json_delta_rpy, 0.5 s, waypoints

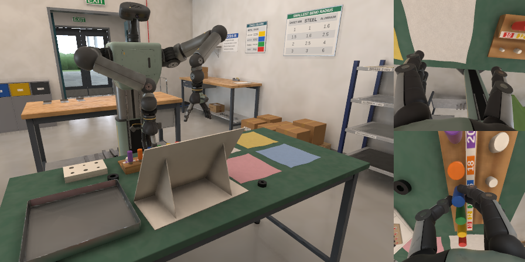R 514 -88 91, 0 -2 -100, -100 -1 0, 17, tips 0 -19 145, 23 5 146, 0 16 147, -23 78 145. L 427 230 195, 0 0 -100, 0 -100 0, 126, tips 0 76 145, 23 -74 147, 0 -74 147, -23 -74 147. Base. Camera 1600 -456 537, -82 48 -30, 50 86 0

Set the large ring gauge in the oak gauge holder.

{"right": {"position": {"x": 0.1, "y": 0.0, "z": -0.2}, "grip": 1.00, "thumb": {"thumb_x": 0.0, "thumb_y": -54.7, "thumb_z": 1.2}, "index": {"index_x": 0.0, "index_y": 59.6, "index_z": 3.1}, "middle": {"middle_x": 0.0, "middle_y": 55.7, "middle_z": 1.0}, "ring": {"ring_x": 0.0, "ring_y": -4.2, "ring_z": 1.7}}, "left": {"position": {"x": 0.2, "y": 0.0, "z": -0.1}}, "base": {"forward": 0.0, "left": 0.2, "turn_left": 0.0}}
